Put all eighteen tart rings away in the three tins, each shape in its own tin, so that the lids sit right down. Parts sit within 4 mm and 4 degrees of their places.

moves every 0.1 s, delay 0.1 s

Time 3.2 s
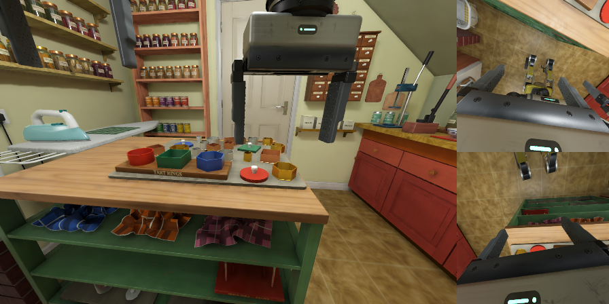C518 R513512299500600500400500492110e574475264 L447488303500600500600500508110e428468243 E496519

hold
R500498500 L500498500
R500493500e500493500 L500493500e500493500
R500486500e500485500 L500486500e500485499
R500480500e500480500 L500480500e500480500
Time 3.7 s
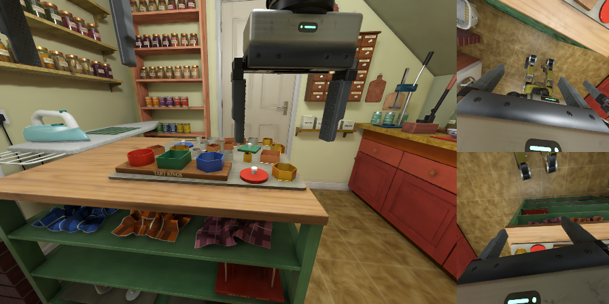C518 R513511299500600500400500492110e574476264 L447488303500600500600500508110e428469243 E496519

R500476500e499479500 L500476500e502479501
R500474500e499478500 L500474500e504478500
R500476500e499478500 L500475500e503478499
R500478500e500478500 L500478500e501478499
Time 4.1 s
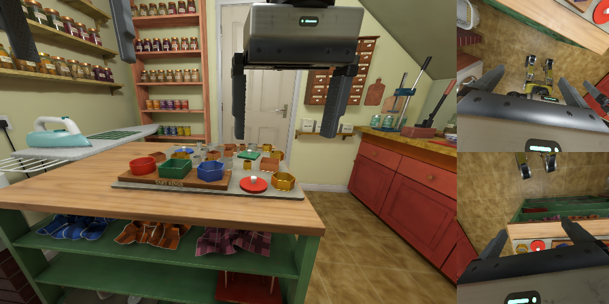C518 R513510299500600500400500492110e573475264 L447486303500600500600500508110e429468243 E496519

R500478500e500479500 L500478500e500479499
R500479500e500478500 L500479500e500478500
R500479500e500478500 L500478500e500478500
R500478500e500478500 L500479500e500478500
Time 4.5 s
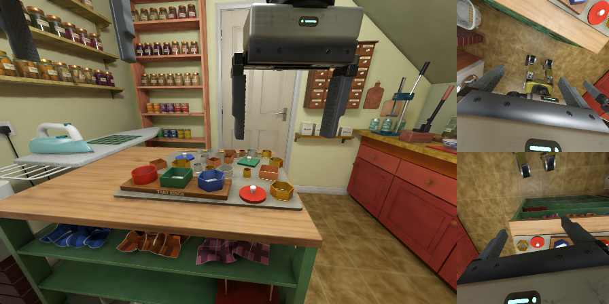C518 R513510299500600500400500492110e573476264 L447486303500600500600500508110e429469243 E496519

R500478500e500479500 L500478500e500479500
R500478500e500478500 L500478500e500479500
R500480500e500478500 L500480500e497479501
R500484500e501479500 L500484500e495480499
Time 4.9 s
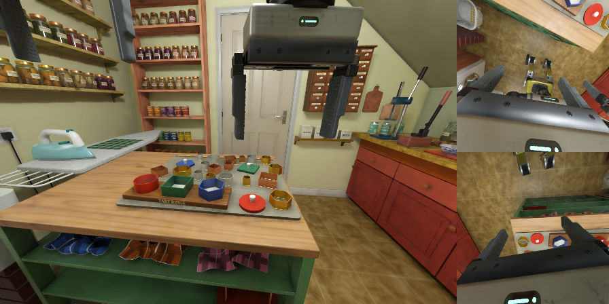C518 R513510299500600500400500492110e573476264 L447486303500600500600500508110e429469243 E496519

R500491500e502486500 L500491500e497485498
R500497500 L500496500
hold
hold
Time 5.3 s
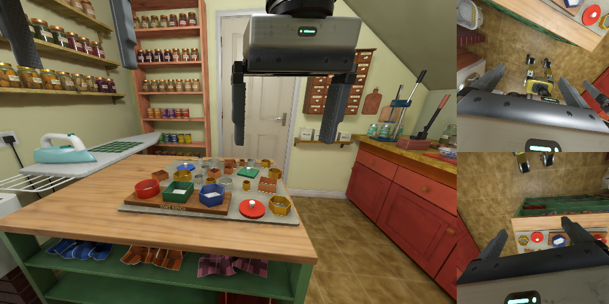C518 R513512299500600500400500492110e574475264 L447488303500600500600500508110e428468242 E496519

hold
hold
B500500503
B500500515
B500500533
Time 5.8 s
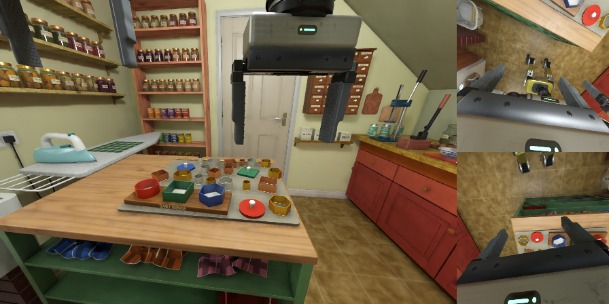C518 R513512299500600500400500492110e573475265 L447488303499600500600501508110e428468242 E496519

L498500500 B500500550
R498499500 B500500558
L499500499 B500500556
R500500500 B500500546
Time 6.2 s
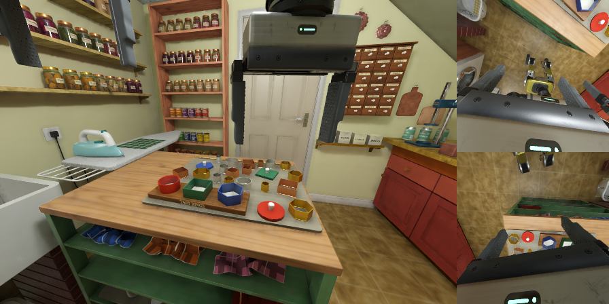C518 R513511299500600500400500492110e573475266 L447488303500600500600500508110e427468241 E496519

B500500530
B502500514
L501500501 B509500512
R501500500 L501500502 B522500525
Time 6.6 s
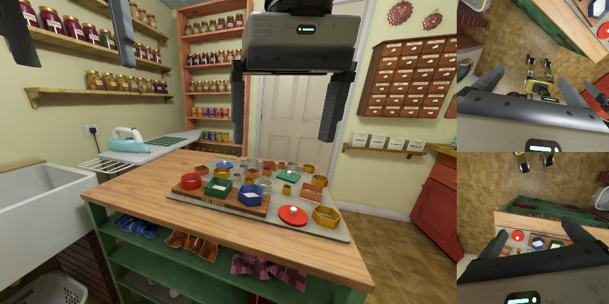C518 R513511299500600500400500492110e574475265 L447488303500600500600500508110e428468243 E496519

B536501542
R498501504 B547503556
L498501502 B554503565
B556503568
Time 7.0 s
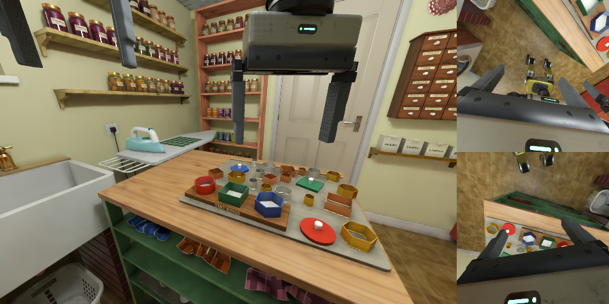C518 R513511299500600500400500492110e572475269 L447488303499600500600501508110e427468244 E496519

L499500499 B554503565
B549503559
B540502548
L500499499 B527501533
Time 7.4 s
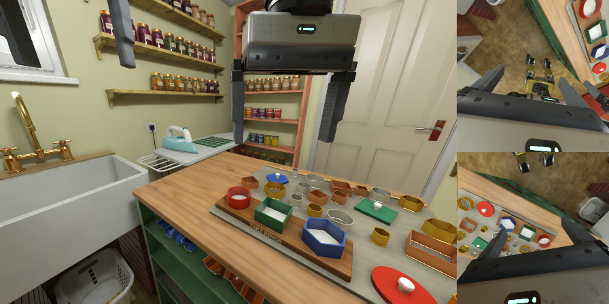C518 R513511299500600500400500492110e573475267 L447488303500600500600500508110e427468243 E496519

B513501516
R502499497 L503498497
L502499497
R501500499
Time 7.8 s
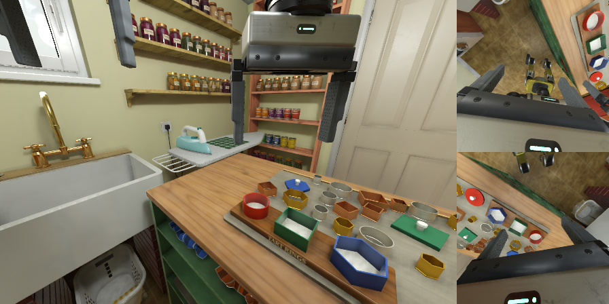C518 R513511299500600500400500492110e574475264 L447488303500600500600500508110e428468243 E496519

hold
hold
hold
hold
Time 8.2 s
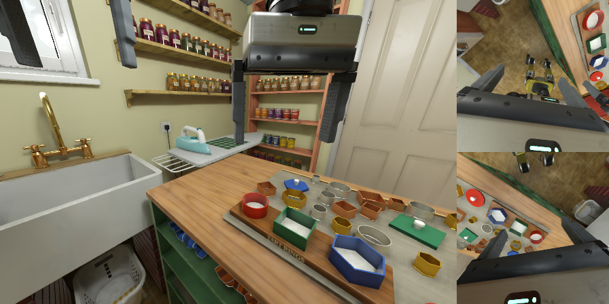C518 R513511299500600500400500492110e574475264 L447488303500600500600500508110e428468243 E496519

E496501
E479504
E449510
E415516
E385522
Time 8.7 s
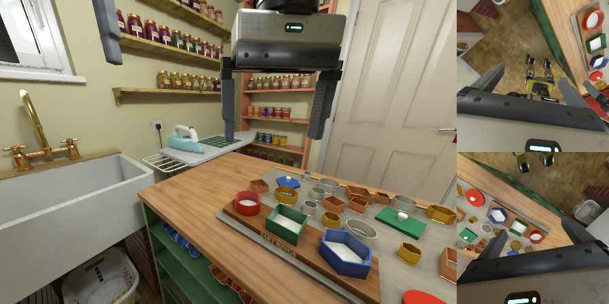C520 R504511300500600500402500480110e569475274 L438487296500600500598500520110e426467234 E489520

E368526
E364526
E375524
E399519
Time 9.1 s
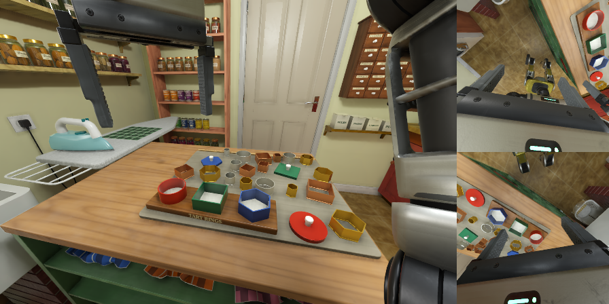C526 R463508294500600500427500432110e532472305 L409485256500600500573500568110e432465197 E458526

E434513
hold
hold
hold
